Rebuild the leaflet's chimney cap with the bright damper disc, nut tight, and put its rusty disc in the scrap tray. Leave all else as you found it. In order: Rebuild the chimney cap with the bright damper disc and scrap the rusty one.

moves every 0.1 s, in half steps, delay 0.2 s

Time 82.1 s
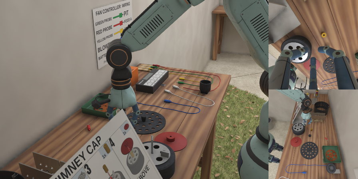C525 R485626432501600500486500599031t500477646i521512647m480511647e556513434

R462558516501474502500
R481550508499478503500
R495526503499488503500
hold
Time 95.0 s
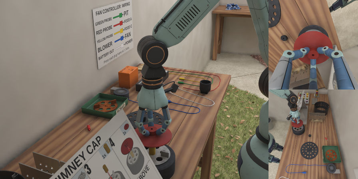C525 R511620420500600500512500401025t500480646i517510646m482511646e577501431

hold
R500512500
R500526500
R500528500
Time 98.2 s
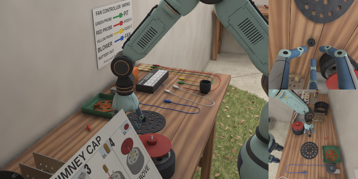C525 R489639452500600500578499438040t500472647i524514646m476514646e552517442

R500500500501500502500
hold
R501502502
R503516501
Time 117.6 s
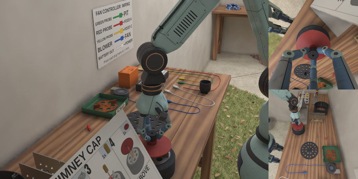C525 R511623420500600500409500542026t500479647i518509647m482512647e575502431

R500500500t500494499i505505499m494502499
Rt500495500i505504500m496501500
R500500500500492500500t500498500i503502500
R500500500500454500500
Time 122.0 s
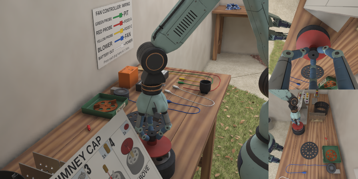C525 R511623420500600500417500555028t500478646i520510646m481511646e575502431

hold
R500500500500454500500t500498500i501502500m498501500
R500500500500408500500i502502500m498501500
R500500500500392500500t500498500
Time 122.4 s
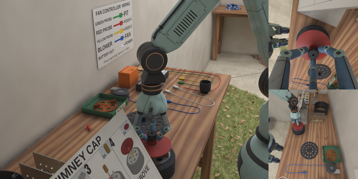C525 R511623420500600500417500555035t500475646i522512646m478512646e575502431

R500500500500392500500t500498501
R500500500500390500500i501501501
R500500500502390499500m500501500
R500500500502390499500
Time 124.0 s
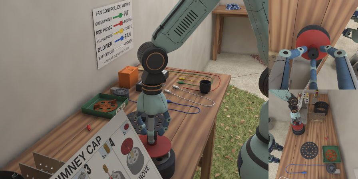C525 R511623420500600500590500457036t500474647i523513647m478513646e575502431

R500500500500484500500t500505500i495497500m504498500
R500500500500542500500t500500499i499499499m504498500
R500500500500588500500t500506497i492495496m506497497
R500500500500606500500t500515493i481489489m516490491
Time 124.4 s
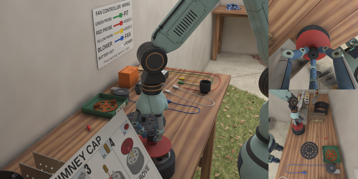C525 R511623420500600500599500488028t500478647i519511648m481511647e575502431

R500500500500608500500t500523489i471485482m525484483
R500500500500610500500t500524487i470484480m526483481
R500498500498612501500
R500498500498612501500m525483482
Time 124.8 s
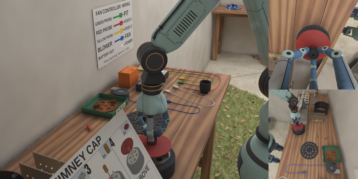C525 R511623420500600500563500422025t500479646i518510646m483511646e575502430

R500498500500608500500t500523488
R500498500500610500500m525482482
R500498500500610500500
R500498500500612500500
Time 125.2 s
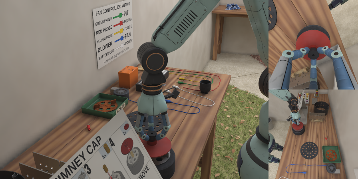C525 R511623420500600500485500401025t500480646i517510646m483511646e575502431

R500498500498610501500
R500498500498610501500
R500498500500610500500
R500498500500610500500
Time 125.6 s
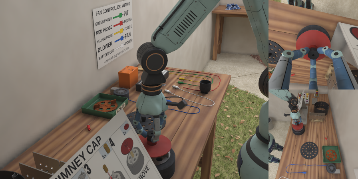C525 R511623420500600500417500444025t500480646i517511646m482510646e575502431

R500498500498608501500t500517492i478486487m520487488
R500498500498610501500t500506498i492495497m507495497
R500498500500604500500t500499500i501501500m499501500
R500500500500564500500t500497500i502502500m497501500
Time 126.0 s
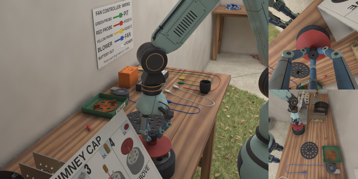C525 R511623420500600500403500523025t500479646i517511646m482510646e575502431

R500500500500524500500t500496499i504503499m496502499
Rt500494500i506503500m495502500
Rt500496500i505502500
hold
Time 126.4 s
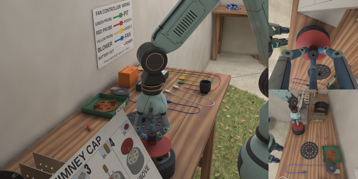C525 R511623420500600500419500559033t500475646i520513646m479512646e575502431

Ri501500500
hold
R500502500
hold
hold
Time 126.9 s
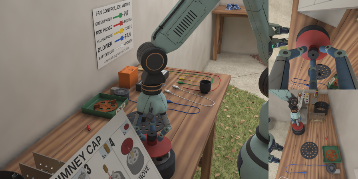C525 R511623420500600500419500558040t500472646i524514647m476514646e575502431

hold
R502500499500454500500
R502500499500410500500
R500500500500392500500
R498500501500392500500
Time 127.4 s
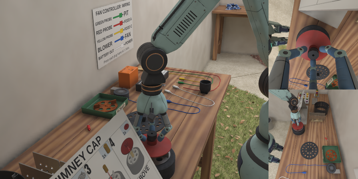C525 R511623419500600500404500528040t500472646i524514647m476513646e575502430

R500500500500390500500
R500500500502390499500
R500498500503390501500
R500500500500388500500
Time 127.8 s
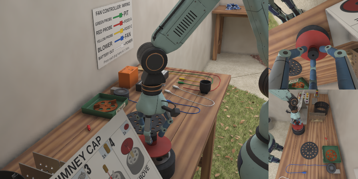C525 R511623420500600500409500459040t500472646i524514647m476513646e575502430

R500500500500390500500
R500500500500392500500
R500500500500390500500
R500500500500388500500
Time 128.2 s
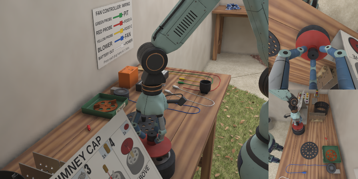C525 R511623420500600500468500405040t500472646i524514647m476513646e575502431

R500500500501390502500
R500498500501392502500
R500498500502392499500
R500500500502392499500t500504500i496497500m504498500
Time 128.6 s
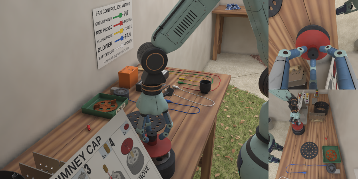C525 R511623420500600500549500413040t500472646i524514647m476513646e575502431

R500500500500390500500
R500500500500396500500t500504500i496497500
R501500502500434500500t500504500i495497500m504498500
R500500500500484500500t500504500i495498500m504498500
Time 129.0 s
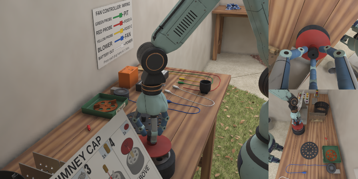C525 R511623420500600500597500476033t500476646i521512647m479512646e575502431

R500500500500542500500t500499500i495498500m504498500
R500500500500588500500t500504498i494497497m505497498
R500502500500606500500t500513494i483491490m515490491
R500502500500610500500t500522489i474486482m525484483
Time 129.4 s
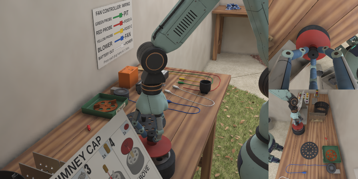C525 R511623420500600500596500472029t500477647i519510648m481512647e575502431

R500500500500610500500t500523488i472485481m527483481
R500498500500610500500t500522489i473486482
R500498500500610500500m526482482
R500498500500610500500m525481482
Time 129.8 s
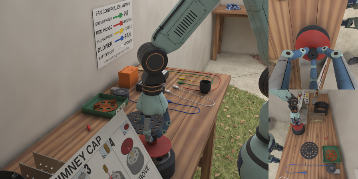C525 R511623420500600500545500411024t500479645i517509646m483512646e575502431

R500498500500612500500
R500498500500610500500
R500498500498610501500
R501498502498610501500
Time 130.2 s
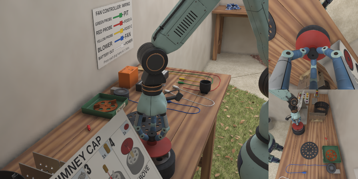C525 R511623420500600500465501406024t500480645i517509646m483512646e575502430

R501498502500610500500
R501500502499612498500
R501498502500610500500
R501498502500610500500t500516493i479489488m520485488
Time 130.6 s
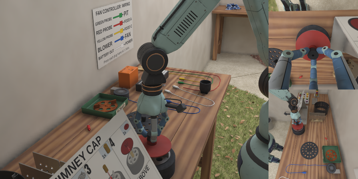C525 R511623419500600501407500462024t500480645i517509646m483512646e575502430

R501500502498608501500t500505498i492496497m507494497
R501500502498604501500t500499500i501500500m499500500
R503500501500566500500t500497500i502502500m497501500
Rt500496500i503502500m496502500
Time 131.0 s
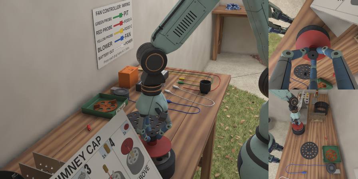C525 R511623420500600500409500542026t500479646i518509646m482512646e575502431

hold
Rt500499500
R500500500500492500500
R500500500500454500500t500499500i502502500m499500500
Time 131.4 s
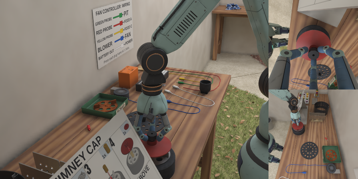C525 R511623420500600500419500558034t500475646i521511647m479514646e575502430

R500498500500414500500t500498500m498500500
R498498501500394500500t500498501i502502500
R498500501500390500500t500498501
R500500500500392500500i501501500m499500500
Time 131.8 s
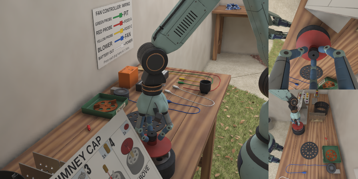C525 R511623420500600500402500519037t500474646i523513647m477514646e575502431

R500500500502388499500
R500500500502388499500
R500500500500392500500
R500500500500390500500
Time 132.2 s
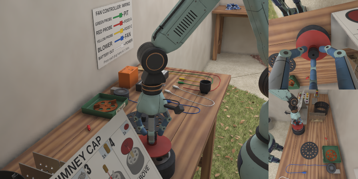C525 R511623420500600500420500441039t500472647i524514647m476514646e575502431

R500500500500390500500
R500500500500390500500
R500500500501390502500
R500500500501392502500
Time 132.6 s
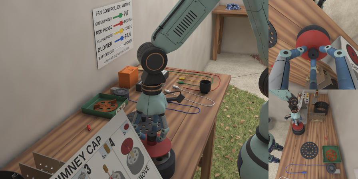C525 R511623420500600500489500401040t500472647i524514647m476514646e575502431

R500500500500390500500
R500500500502390499500
R500500500503392501500t500505500i496497500m504497500
R500498500500392500500
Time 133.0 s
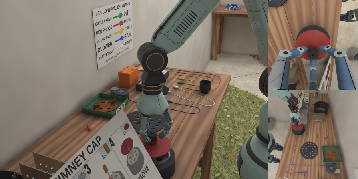C525 R511623420500600500566500425040t500472647i524514647m476514646e575502431

R500498500500398500500t500505500i496497500
R498500501500436500500t500505500i495498500m504498500
R500500500500484500500t500505500i495498500m504498500
R500500500500538500500t500501500i499500500m501500500
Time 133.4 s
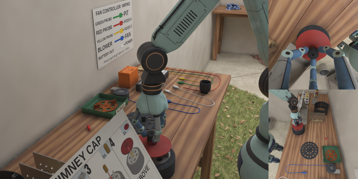C525 R511623420500600500600500490030t500477647i520511647m480512646e575502431

R500502500500580500500t500507496i490494495m510495495
R500502500500598500500t500513493i483491490m516490491
R500500500500602500500t500516492i479489488m519488489
R500500500498602501500t500517492i477489487m520487488
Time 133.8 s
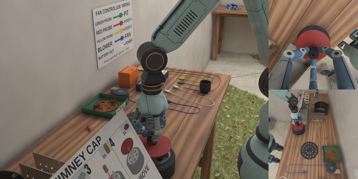C525 R511623420500600500590500456027t500479646i519510647m481511646e575502431

R500500500498602501500t500518491i476488485m522486486
R500498500500600500500
R499498498500598500500t500515493i478490488m519487489
R499498498500600500500t500512495i482493491m515490492
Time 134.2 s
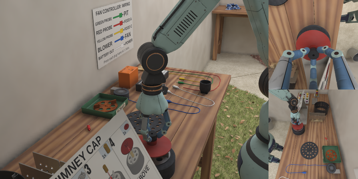C525 R511623420500600500535500406025t500481646i518509646m482511646e575502431

R500498500500600500500t500513494i480493490m516489491
R500500500498602501500i481494491m514489492
R499500498498602501500t500515493i478493489m516487490
R499500498499602498500t500516492i475493487m518485489
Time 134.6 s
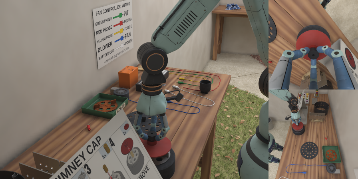C525 R511623420500600501462501407025t500480646i520508646m483512646e575502431

R499500498499602498500t500518491i472492485m519483487
R499500498498600501500i472493485
R499500498499604503500i471495486m516481488
R498498501500604500500t500519491i472498487m515477488
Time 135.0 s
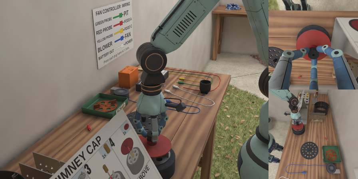C525 R511623420501600500409501458025t500480646i520506646m485514645e575502430

R499498503500596500500i472502487m512473487
R499498503500562500500i472504488m511471487
Rt501518491i471506488m510470487
Rt501518491i471507488m509468487
